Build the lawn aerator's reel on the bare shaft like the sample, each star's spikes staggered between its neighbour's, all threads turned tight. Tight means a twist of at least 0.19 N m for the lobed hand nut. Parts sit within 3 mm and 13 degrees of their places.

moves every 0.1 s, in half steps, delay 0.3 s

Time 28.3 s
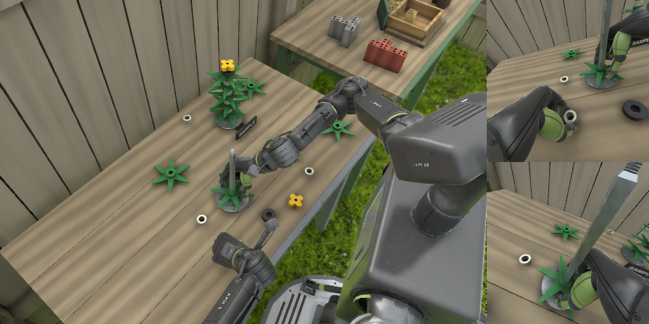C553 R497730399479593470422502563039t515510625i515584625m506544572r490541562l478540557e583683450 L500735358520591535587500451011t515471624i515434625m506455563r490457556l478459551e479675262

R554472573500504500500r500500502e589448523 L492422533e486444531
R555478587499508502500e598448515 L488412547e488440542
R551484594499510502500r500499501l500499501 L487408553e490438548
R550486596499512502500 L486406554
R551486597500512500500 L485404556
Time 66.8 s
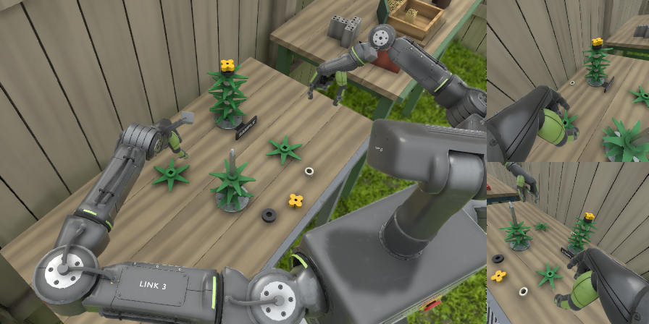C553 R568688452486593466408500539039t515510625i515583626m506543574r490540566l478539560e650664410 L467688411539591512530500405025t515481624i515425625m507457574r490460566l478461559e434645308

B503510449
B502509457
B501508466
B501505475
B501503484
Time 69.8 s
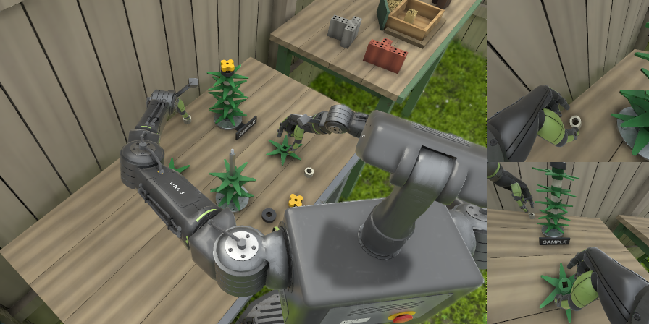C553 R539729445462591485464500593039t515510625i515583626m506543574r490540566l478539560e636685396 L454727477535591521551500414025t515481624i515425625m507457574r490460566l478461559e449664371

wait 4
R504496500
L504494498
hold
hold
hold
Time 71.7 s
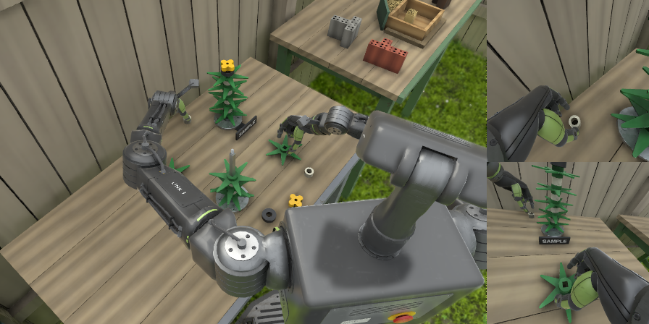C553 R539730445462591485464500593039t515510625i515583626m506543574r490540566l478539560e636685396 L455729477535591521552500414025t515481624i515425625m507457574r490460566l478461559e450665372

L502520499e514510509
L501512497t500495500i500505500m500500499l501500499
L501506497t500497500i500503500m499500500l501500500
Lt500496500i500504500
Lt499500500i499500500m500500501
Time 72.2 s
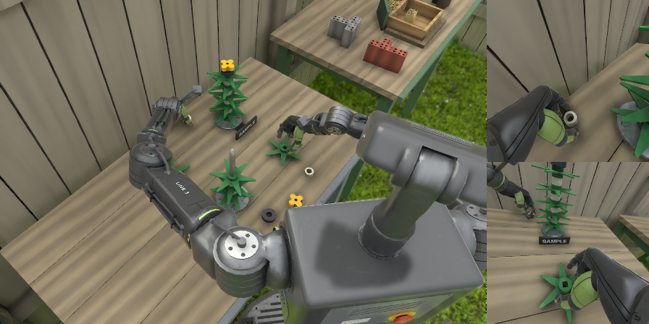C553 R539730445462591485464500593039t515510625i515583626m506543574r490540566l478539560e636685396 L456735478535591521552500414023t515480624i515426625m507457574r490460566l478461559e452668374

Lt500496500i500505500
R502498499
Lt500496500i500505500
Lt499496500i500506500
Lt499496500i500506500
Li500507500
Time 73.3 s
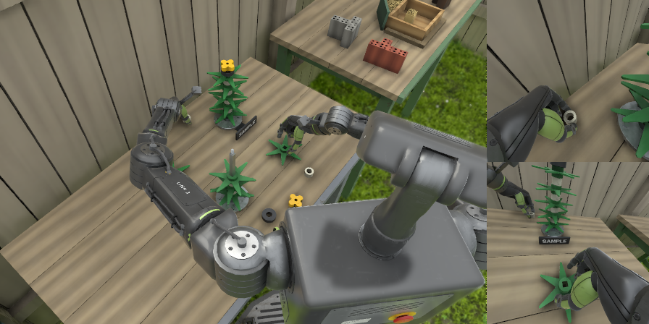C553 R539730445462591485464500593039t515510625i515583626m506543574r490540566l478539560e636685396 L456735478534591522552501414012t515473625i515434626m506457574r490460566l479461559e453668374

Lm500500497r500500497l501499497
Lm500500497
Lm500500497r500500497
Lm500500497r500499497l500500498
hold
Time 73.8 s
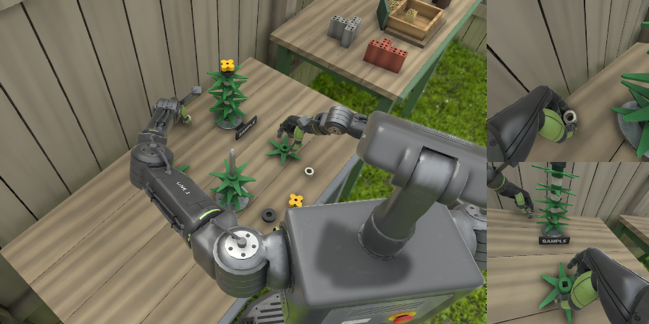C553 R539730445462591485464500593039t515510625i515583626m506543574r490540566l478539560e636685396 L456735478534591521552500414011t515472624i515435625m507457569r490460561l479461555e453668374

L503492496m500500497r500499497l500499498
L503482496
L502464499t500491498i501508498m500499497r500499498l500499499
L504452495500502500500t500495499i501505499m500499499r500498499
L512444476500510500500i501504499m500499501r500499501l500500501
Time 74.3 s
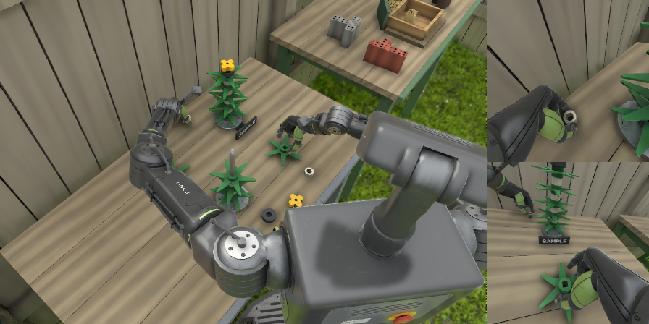C553 R539730445462591485464500593039t515510625i515583626m506543574r490540566l478539560e636685396 L456734478534592521552500414011t515472624i515435625m507456565r490459557l479459552e452667373

L520436456500518500500t500496499m500500503r500500502l500500502
L528436436500524500500t500495499r500501503
L536438425500530500500t500494499i501506499e447462442
L539438419500534500500t500493499i501507499r499500500
L541438418499536498500t500492498i501508498m500500499r499499499l501500499
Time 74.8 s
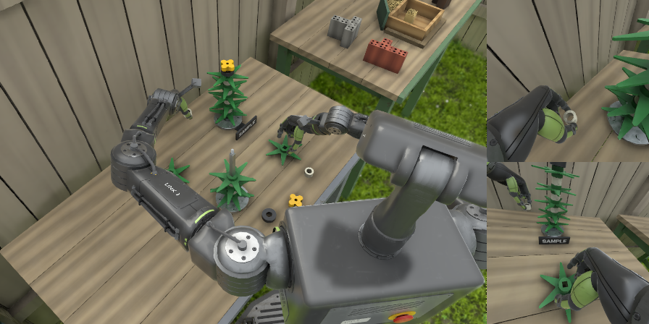C553 R539730445462591485464500593039t515510625i515583626m506543574r490540566l478539560e636685396 L460720469536592517542500409012t515472624i515435625m507456566r490458558l478459553e442658365

L540438416499536498500t500491498i501509498m500500498r500499498
L540440416499534498500t500490497i501510497r500499498l500499498
L541440418499534498500m500499498r500499498
L540438421499534498500e481486454
L539438419497534499500e484484456
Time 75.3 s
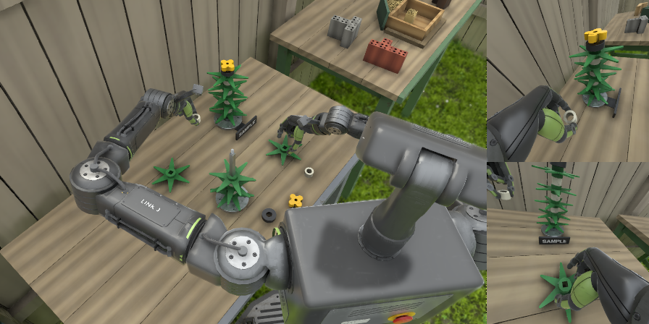C553 R539730445462591485464500593039t515510625i515583626m506543574r490540566l478539560e636686396 L469706449539592507515501401011t515472624i516435625m507456565r490458558l479459553e433653351

L541438418497534499500
L541440418499536498500
L542436420499536498500
L540440421499534498500
L539442423499532498500
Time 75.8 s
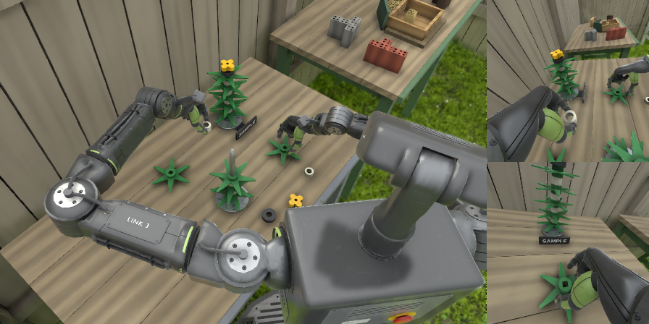C553 R539730445462591485464500593039t515510625i515583626m506543574r490540566l478539560e636685396 L480689425539592493481501402012t515472624i515435625m507455563r490457556l478458551e426650335

L533450433497528499500
L529458447497524499500
L519470463499516498500
L513482477500510500500t501492498i501508498m500500499r500500499
L508490489t501495499i501505499m500501500r500501500
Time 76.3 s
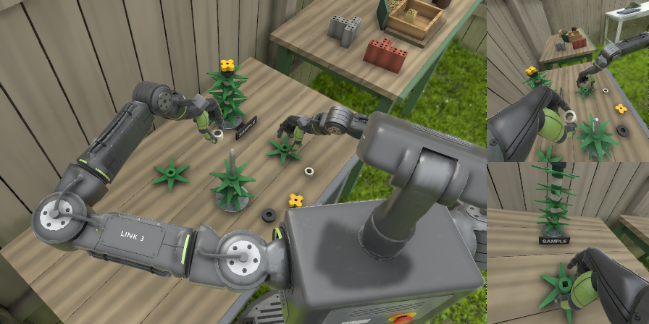C553 R539730445462591485464500593039t515510625i515583626m506543574r490540566l478539560e636685396 L488677407536592483457500410012t515472624i515435625m507455563r490457556l478458551e425649329

L504494495t501496499i501504499m500501502r500501502l501501501
Li500504499m500501503l501501502
Lm500500503r500501503l501501502
Lm500500503l500501502
hold
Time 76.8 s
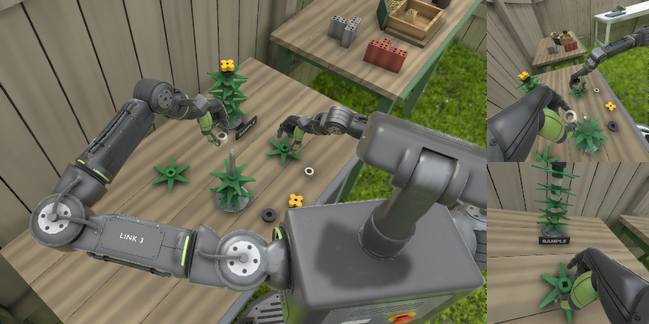C553 R539730445462591485464500593039t515510625i515583626m506543574r490540566l478539560e636685396 L490674403535592481451500413012t515472624i515435625m507456564r490458557l478459552e425648328

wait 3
L504500498
hold
L502498499
hold
hold
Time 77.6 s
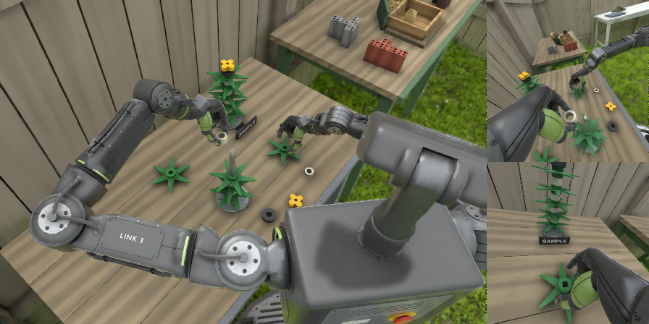C553 R539730445462591485464500593039t515510625i515583626m506543574r490540566l478539560e636685396 L490674403535591481451500413012t516472624i515435625m507456567r490459560l478460554e425648328

hold
hold
Lt499496499
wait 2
R504504498500502500500 L510498493
R505512497500504500500 L518500486
R507518496 L527500479
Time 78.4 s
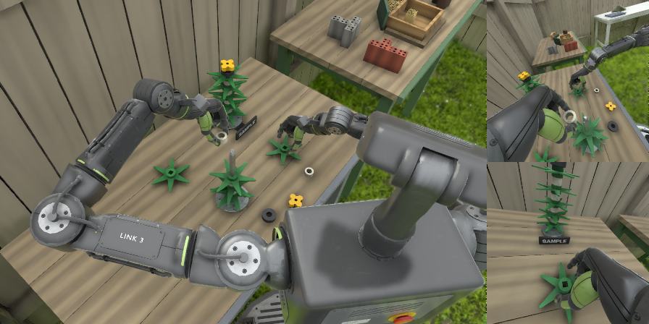C553 R539730445462591485464500593039t515510625i515583626m506543574r490540566l478539560e636685396 L490674403535591481451500413012t515472624i515435625m507456567r490459560l478460554e425648328

R506522499501502502500 L534502474
R504524498 L529508478
R502520499t500503500i500498500 L516516487
R502512499t500504500i501496500l501500499 L506522495
R502508499i500496500l501500500 L503524496
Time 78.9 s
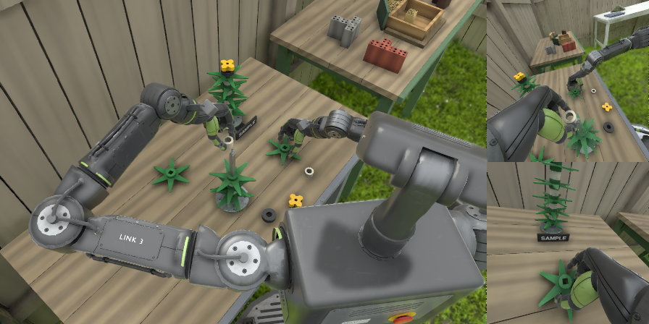C553 R540734445462591486466500594039t515510625i515583626m506543574r490540566l478539560e636688395 L495674399535592481451500413012t515472624i515435625m507456567r490459560l478460554e425649327

Rt500504500i500495500 L503526496e499500494
R501500497i500495500 L503528496
Rt500498500i500495500 L502538499
Rt500499500i500499500 L501556497t501495499i501505499
Rt500504499i500496499 L503564496
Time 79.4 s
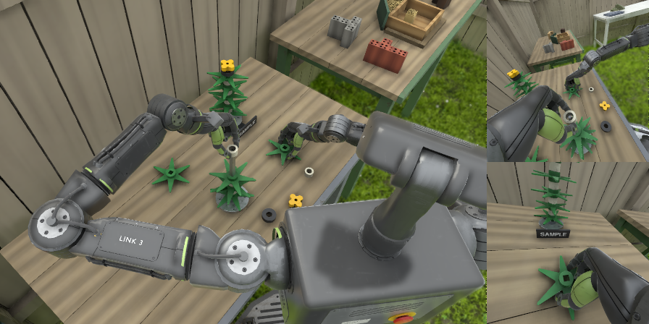C553 R540737445461591486466500594033t515513625i515579626m506543574r490540566l479539559e636689394 L497681398536591480452500413012t515472624i515435625m507456567r490459560l478460554e424650326

Rt500510499i501492499m500500497r500500497l500500498 L503566496t501496499
Rt500511499i501490499l501500497 L503554496t501495499i501506499
Rt500511499i501489498m500500497r500500497 L503540496t501494499i501508498m500500499
Rm500500497r500500497l501501497 L503524496i501509498m500500498r500499499l501499499
Ri501489498m500500497r500500497 L503516496t501495499i501507498
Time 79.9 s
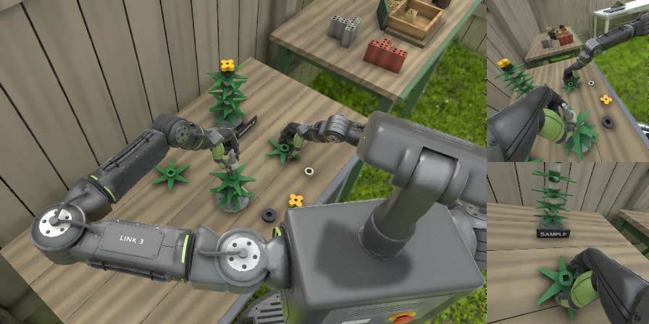C553 R540737445461591486466500594030t516515624i515575625m506543573r490540565l479539559e636689394 L497696398536591480452500413011t515471624i515434625m507456567r490459560l478460554e424653325

Rt500511499m500500497l500500498 L503508496t500499500i500502500m500500501r500500499l500500499
Rm500500497r500500497l500500498 L503504496t500501500i500499500r500501501l500501501
Lt500504500i500497500
Rm500500497r500501497l500501498 Lt500506500i500495500l500500501
L502498499t500508500i500493499m500500502r500500502l500500502
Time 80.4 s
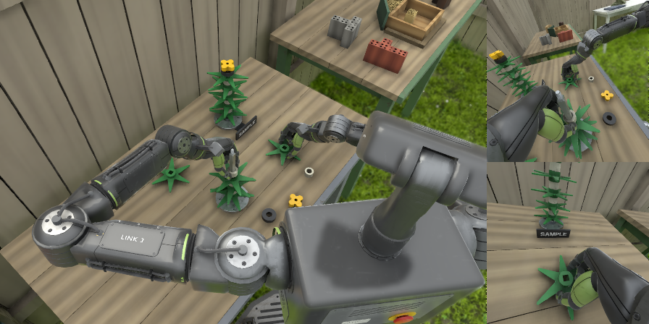C553 R540737445462591486466500594028t516516624i515573625m506544568r490540560l479539555e636689394 L497703398535591481452500412012t514471624i515433626m507456566r490458559l478459553e424654325

Li500495500m499501505l500500503
Rm500501498r500501499l500501499 Lm499500505r500500502
Lm500500504r500500502
R502494499 L502492499t501501501m500500502r500500502l500500502
R502486499r499501499l500501499e503488505 L500482500i500501500r500500502
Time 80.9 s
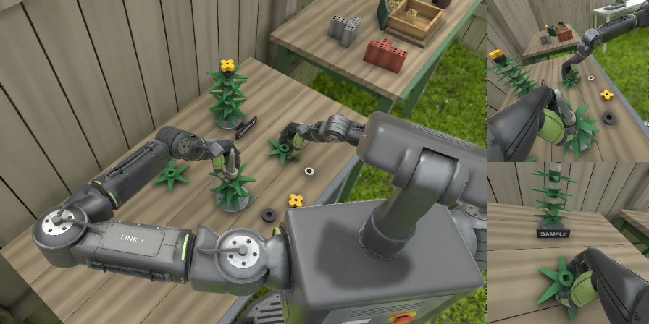C553 R540737445462591486466500594028t516516624i515574625m506544565r490541557l479540552e636689394 L497703398535591481452500412023t514479624i515426625m507456570r490459561l478460556e424654325

R502472499 L486476507m500500501r500500502
R502458499 L464474518r500500502l501500501
R495444491 L446482526500492500500t500509500i500491500
R484434477 L434500530500478500500r500501501l501501501
R471426461 L434516525500468500500
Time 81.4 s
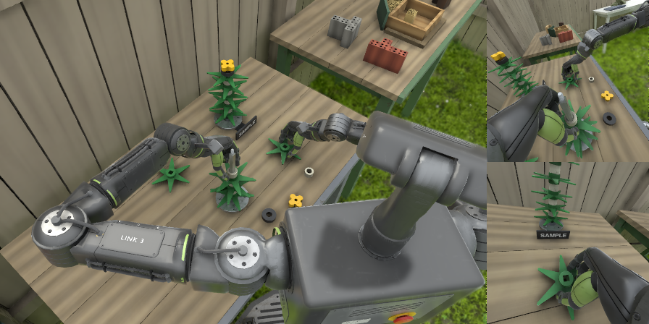C553 R540735445462591486466500594028t515516624i515574625m506545563r490542556l478542551e636687395 L496701399535591481452500412025t515481625i515425626m506457574r490459564l478460559e424654325

R460422449 L444526518500464500500
R454420442 L451530514501462502500
R453422443499500498500e460466523 L455530514501462502500
R453422443t502510499i501490499r500501500e456464523 L455532514501462502500
R454422441500500500500e450462521 L453530513501462502500
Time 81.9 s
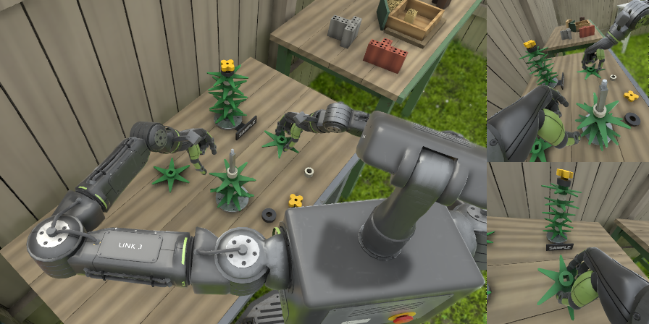C553 R532716436461591486466500594028t515516624i515574625m506545563r490542556l478542551e633681399 L478703406540591490474500403038t515489625i515417626m506456574r490460566l479461560e423655318

R454424441e447462519 L455530512501462502500
R454422441e441458517 L455530512500460500500
R454424442 L455530514500462500500
R455424444 L457530513501462502500
R458430450 L457530513501462502500
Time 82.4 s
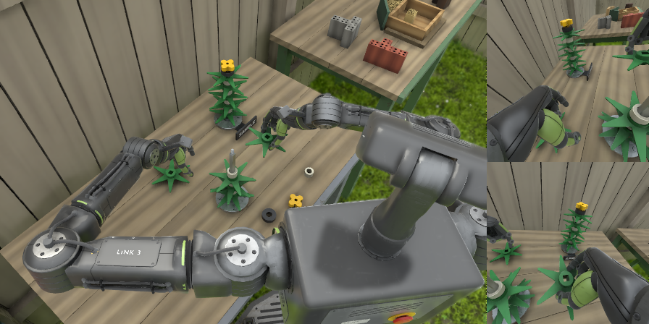C553 R519696420462591487466500594028t515516625i515574626m506545563r490543556l478542551e619671404 L465712411541591504510500401038t515489625i515417626m506456574r490460566l479461560e423656314

R466442457 L457532513501462502500
R477458469 L462532513501466502500
R487472480 L469532509501470502500
R494482489 L479530507500478500500
R499492494 L488524504500488500500
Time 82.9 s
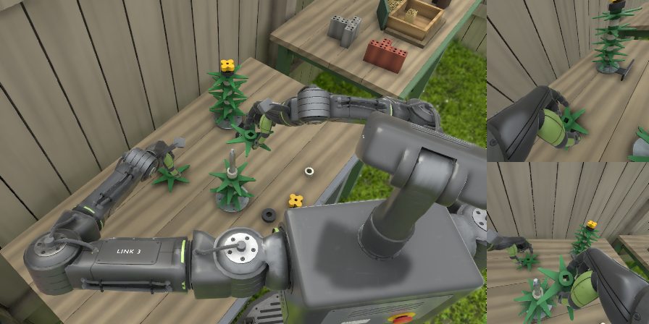C553 R508679408462591486466500594028t515516625i515574626m506545563r490543556l478542551e607662406 L454720415537591517541500409038t515489625i515416626m506456574r490460566l479461560e423657315

L496514500500494500500
hold
L502498499
hold
hold
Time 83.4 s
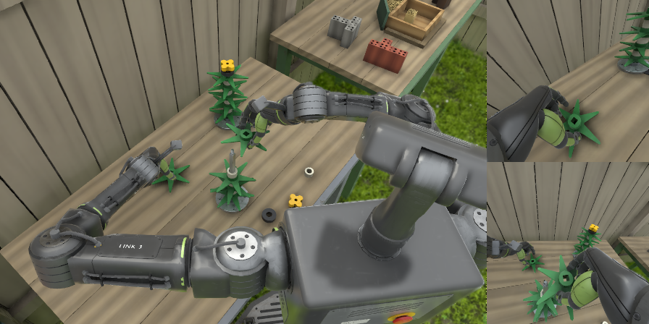C553 R506676405462591486466500594028t515516625i515574626m506545563r490543556l478542551e603660406 L448728417534591522556499417038t515489625i515416626m506456574r490460566l479461560e423658318

hold
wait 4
R495496494501500497500
R486498487
R472498476502498495500e464482496
R464500469501498493500e454470494
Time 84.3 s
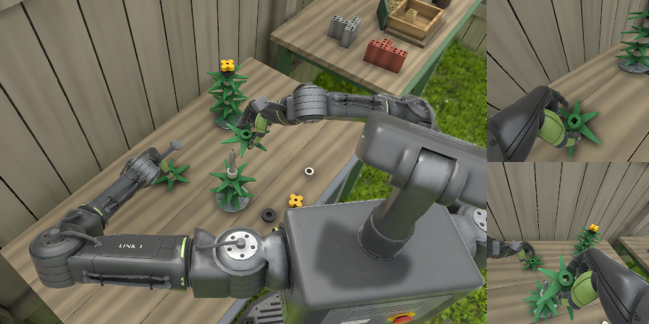C553 R505676405462592486466500594028t515516625i515574626m506545563r490543556l478542551e603659406 L448728418534591522556500417038t515489625i515416626m506456574r490460566l479461560e423658318

R468504474e462466492
R482508482501500497500e479476495 Le497494504
R495512491e492484497
R501516497e500494500
R504520498e503498501
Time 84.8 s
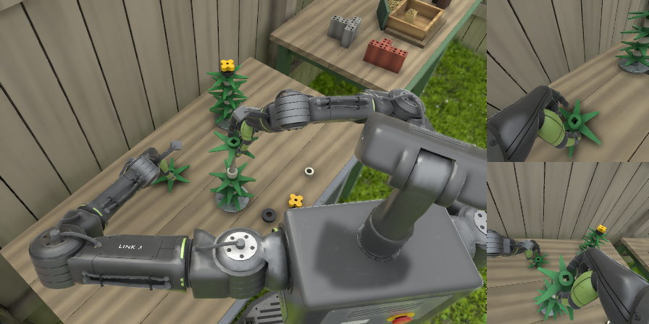C553 R498677400466593486465501594028t516516625i515574626m506545563r490543556l478542551e595654404 L448728417534591522556499417038t515489625i515416626m506456574r490460566l479461560e423659318

R503520496e503496501
R504526498e500504500
R502532499e500512500
R502546499
R504556498
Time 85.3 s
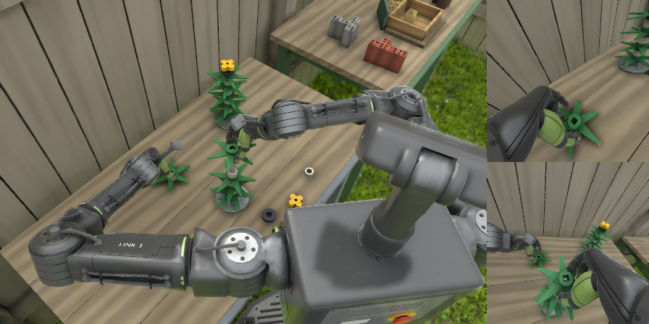C553 R497684399467593487465501594028t516516625i515574626m506545563r490543556l478542551e595652404 L448728418534591522556500417038t515489625i515416626m506456574r490460566l479461560e423657318

R504552498
R502540499
R502526499
R504516498t501508499i500493499
R504508498t500503500i500498500
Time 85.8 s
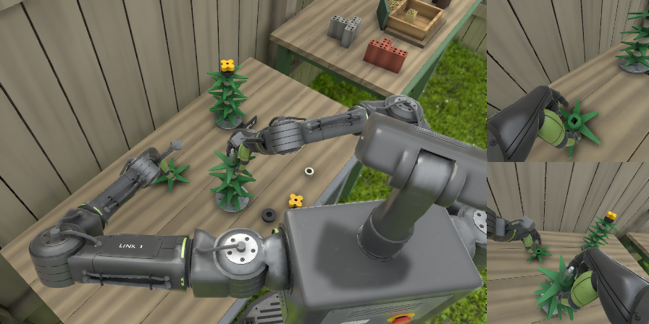C553 R497696399467593486465501594028t516516625i515573626m506545563r490543556l478542551e596659405 L448728418534591522556500417038t515489625i515416626m506456574r490460566l479461560e423658318

R502504499t500499500i500501500
Rt500497500i501503500
Rt500495500i500505500
Rt500493500i500510500m500499505r500498503l500498504
Ri500508500m500498507r500497504l500499503
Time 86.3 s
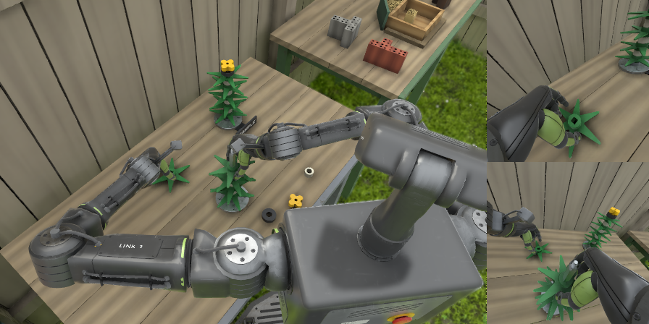C553 R497700399467593487465501594031t516514625i515575626m506545563r490543556l478542551e596662404 L448728417534591522556500417038t515489625i515416626m506456574r490460566l479461560e423658318

Rt500499500i500504500m500498507r500498507l501498506
R503496496t500502500m500500506l501500503
R503488496m500501504r500499503l500500503
R504480500m500501503r500500502l500500502
R515470503r500500502
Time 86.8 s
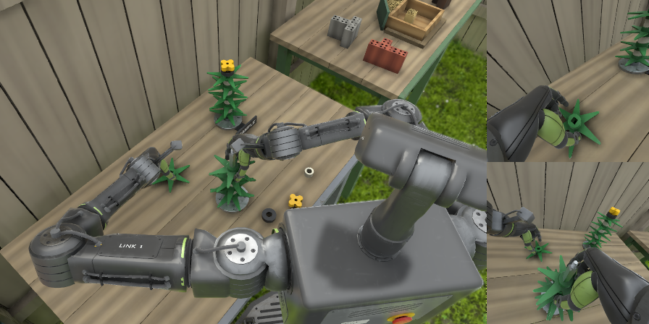C553 R497700399467593487465501594040t515508625i515584626m506542570r490540562l478540556e596662404 L448728418534591522556500417038t515489625i515416626m506456574r490460566l479461560e423658318

R530464509t500506500i500495500r500500502l501499502
R554472517t500501500i500499500e551480507
R575490527t500505499i500495499m500500499r500500499l501500500
R584516531498498501500i500495500m500500501r500500501l500500501
R585540530498498501500i500495500
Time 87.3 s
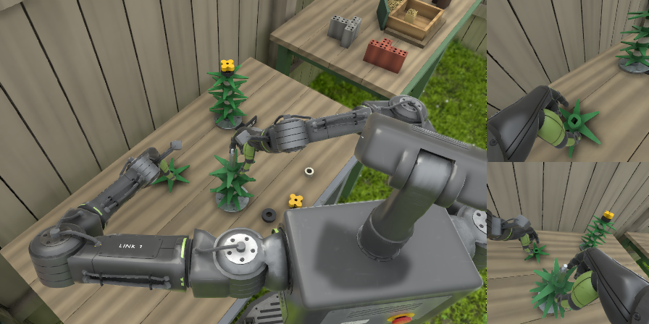C553 R501694401467593487465501594035t516512625i515581626m506543574r490540565l478539559e599659405 L448728417534591522556500417038t515489625i515416626m506456574r490460566l479461560e423658318

R583548529499498503500t500503500i500496500m500500501
R583552529499496503500t500500501i500498500
R583554529t500505500i500494499m500500499r500501499l501500499e594528476
R583554529501498502500t500503500i500499500l501500500e591522471
R581552530499498503500t500504499i500496499r500500499l500500499
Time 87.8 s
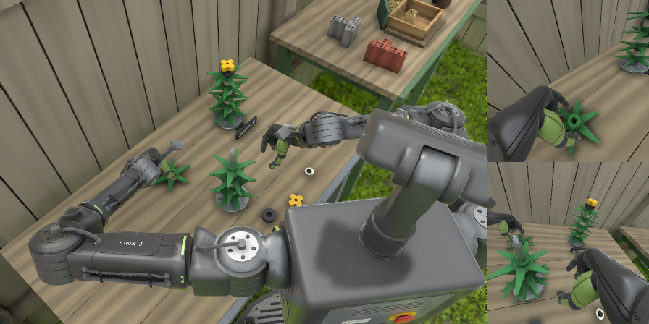C553 R526703410465593485463501593028t516517624i515575626m506543575r490540566l478539560e628666403 L448728418534591522556500417038t515489625i515416626m506456574r490460566l479461560e423657318

R581550530499498503500t499500500i500502500m500500501r500500501l500500501
R579552531501498502500l500500501
R573550528502498504500l501500500
R558546522
R540542513500498500500r500500499e529506478
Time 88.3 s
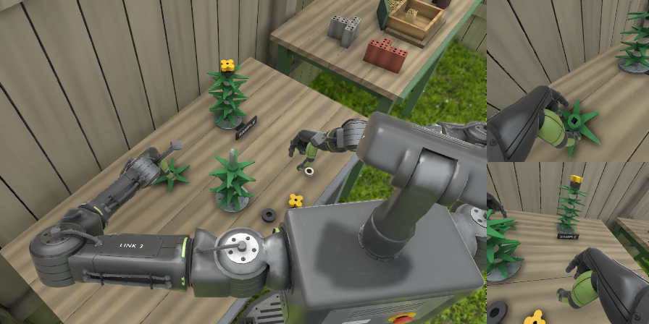C553 R545717418464592484462501592023t515520624i515573625m506543574r490540566l479539560e647671396 L448728418534591523556500417038t515489625i515416626m506456574r490460566l479461560e423658318

R522530507500498500500e511504490
R511518503e506504495
R504508500
hold
hold
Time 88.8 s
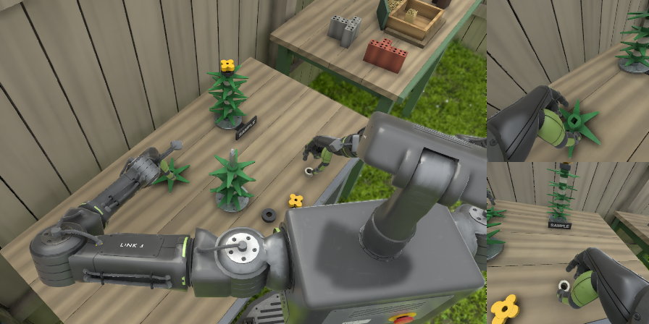C553 R557728422463592484460500592025t515519624i515574625m506543575r490540566l479539559e658674388 L448728418534591522556500417038t515489625i515416626m506456574r490460566l479461560e423658318

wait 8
R504506498
R504514498499500503500
R504520498
R504524498
R504524498
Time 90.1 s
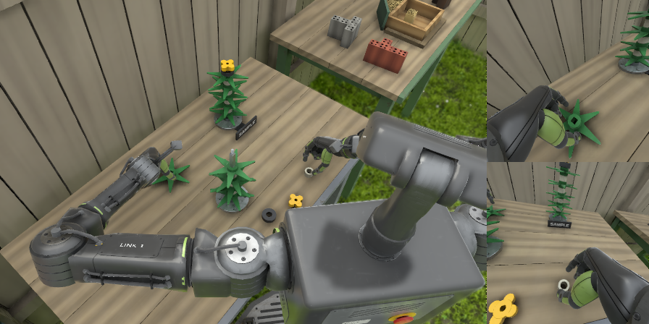C553 R557729423463592484460500592025t515519624i515574625m506543575r490540566l479539559e659675388 L448728418534591522556500417038t515489625i515416626m506456574r490460566l479461560e423658318

R504520498
R502514499t500505500i500496500m500500499
R501510497t500503500i499498500
Rt500504500i500497500
Rt500499500i499500500
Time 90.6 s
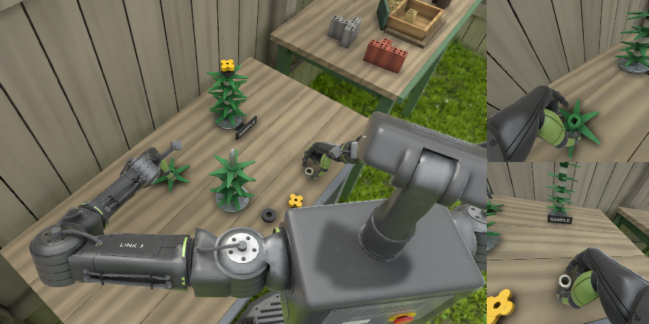C553 R557736423462591484460500592025t515519624i515574625m506543575r490540566l479539559e658678386 L448728418534591522556500417038t515489625i515416626m506456574r490460566l479461560e423658318

Rt500504500i500496500m500500501
Ri500496500
Rt500504500i500495500
Rt500504500i500496500
Rt500504500i500496500
Rt500504500i500495500
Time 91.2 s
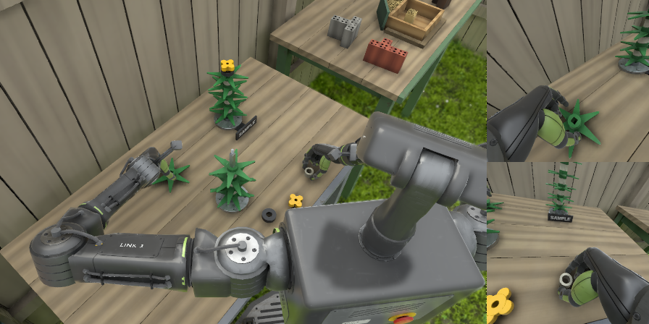C553 R557737422462591484460500592017t515525624i515569625m506543574r490540566l479539559e658679386 L448728418534591522556500417038t515489625i515416626m506456574r490460566l479461560e423658318

Rt500501500i500498500
Rt500505498i501494498m500500498r500500499l500500499
Rt501509497i502490497m500500497r500500497l500500497
Rm500500497
Rt501510498i501491498m500500497r500500497l501500497
Rm500500497r500500497l501500498
